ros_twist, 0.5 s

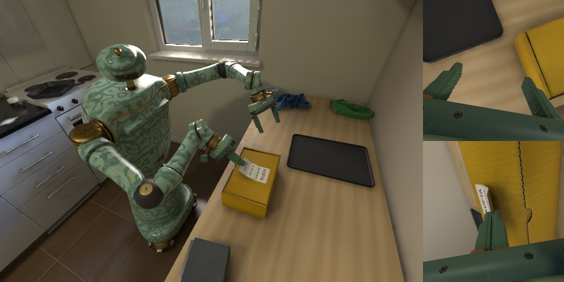R 610 -3 112, 83 3 -56, -56 -2 -83, 0. L 656 225 156, 48 -17 -86, -50 -86 -11, 92. Base. Camera 780 -511 670, -39 67 -63, 89 45 -7

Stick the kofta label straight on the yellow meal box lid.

right_twist: {linear: {x: -0.005, y: 0.001, z: -0.020}, angular: {x: 0.00, y: 0.03, z: 0.00}}
right_gripper: {position: 0.000}
left_twist: {linear: {x: 0.000, y: 0.000, z: 0.000}, angular: {x: 0.00, y: 0.00, z: 0.00}}
left_gripper: {position: 0.092}
cmd_vel: {linear: {x: 0.000, y: 0.000}, angular: {z: 0.000}}
